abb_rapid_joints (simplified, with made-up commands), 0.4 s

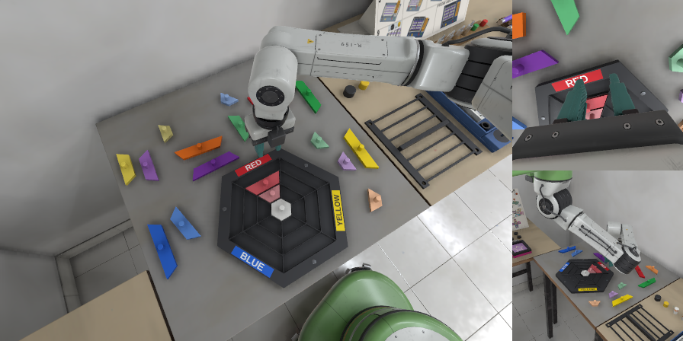R joints 77 61 -104 110 -122 89 59, 679 -82 68, 0 0 -100, -38 -92 0, 37. Torso joints 530. Base. Head -45 66. Camera 484 153 608, 29 -29 -91, -71 -71 0
MoveAbsJ [77.4,60.5,-103.6,109.7,-122.2,88.7,58.9], v10, fine, tool0;
g_MoveTo 37.2;
Set_torso [530.2];
Set_base [0.0,0.0,0.0];
Set_head [-45.0,66.0];

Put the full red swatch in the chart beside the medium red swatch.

MoveAbsJ [74.6,62.4,-96.4,92.4,-117.9,85.5,53.3], v300, fine, tool0;
g_MoveTo 37.7;
Set_base [0.2,-0.1,0.0];
